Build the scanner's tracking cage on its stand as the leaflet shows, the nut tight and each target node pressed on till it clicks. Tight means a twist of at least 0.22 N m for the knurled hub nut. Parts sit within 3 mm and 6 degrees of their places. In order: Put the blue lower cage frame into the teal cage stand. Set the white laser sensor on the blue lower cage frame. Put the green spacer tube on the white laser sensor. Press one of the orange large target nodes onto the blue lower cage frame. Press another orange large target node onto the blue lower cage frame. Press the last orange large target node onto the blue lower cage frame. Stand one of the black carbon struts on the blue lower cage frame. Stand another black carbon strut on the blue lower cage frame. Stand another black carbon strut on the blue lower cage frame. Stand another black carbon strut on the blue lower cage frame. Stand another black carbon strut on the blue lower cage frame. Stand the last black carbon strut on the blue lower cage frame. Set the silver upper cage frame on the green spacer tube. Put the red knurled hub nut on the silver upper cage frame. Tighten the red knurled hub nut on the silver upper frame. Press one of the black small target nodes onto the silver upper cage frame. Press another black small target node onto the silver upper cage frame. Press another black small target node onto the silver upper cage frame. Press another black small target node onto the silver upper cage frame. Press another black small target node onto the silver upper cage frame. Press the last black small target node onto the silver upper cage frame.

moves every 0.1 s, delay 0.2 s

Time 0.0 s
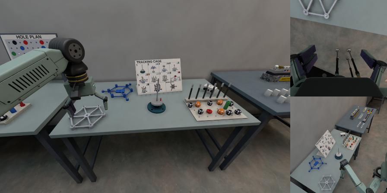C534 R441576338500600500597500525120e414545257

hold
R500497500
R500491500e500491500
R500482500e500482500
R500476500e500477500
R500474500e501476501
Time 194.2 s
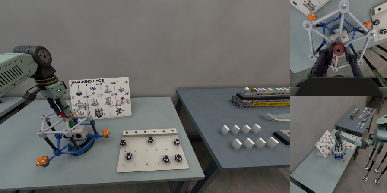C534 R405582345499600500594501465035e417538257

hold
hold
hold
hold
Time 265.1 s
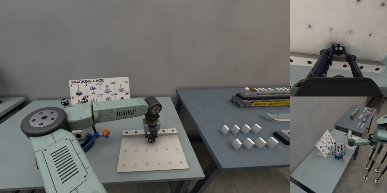C534 R508636347500600500402500482031e430562304

hold
hold
hold
hold
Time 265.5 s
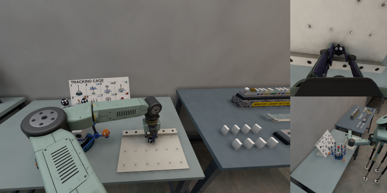C534 R508636347500600500402500481030e430562304

R499494500
R497487500
R489478500500499500500
R479471500500498500500
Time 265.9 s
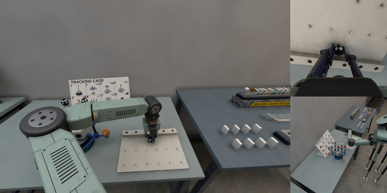C534 R507635347500600500402500481030e429561304

R469467500500497500500
R463466500499495500500
R461466500499494500500
R459466500500494500500
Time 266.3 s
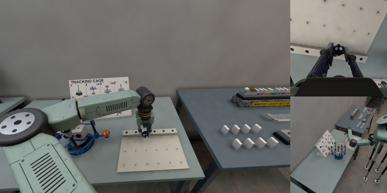C534 R497622347500600501402500478030e425556296

R459467499500494500500
R458468499499493501500
R457468500499493501500
R458468500500494500500e494494477
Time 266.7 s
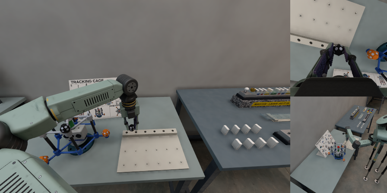C534 R479607347501600501405501469030e419551282

R457468500500494500500e495495479
R457469500500493501500
R457470500500493501500
R458471500500494501500
